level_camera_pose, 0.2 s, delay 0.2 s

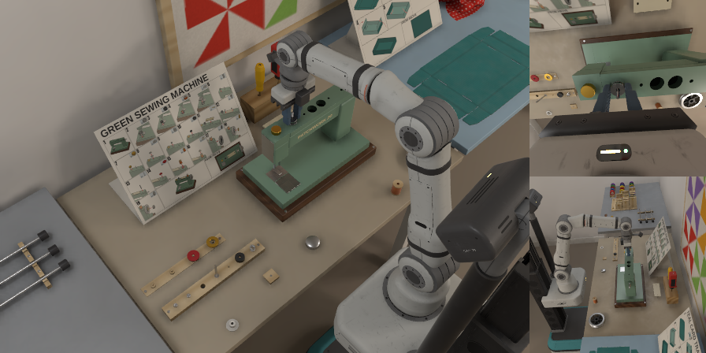R 76 1044 1001, 1 100 0, 76 0 66, 26. Base. Camera 2079, 0 79 61, 100 0 0
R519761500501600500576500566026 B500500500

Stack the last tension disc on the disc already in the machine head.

R519762500501600500576500566000
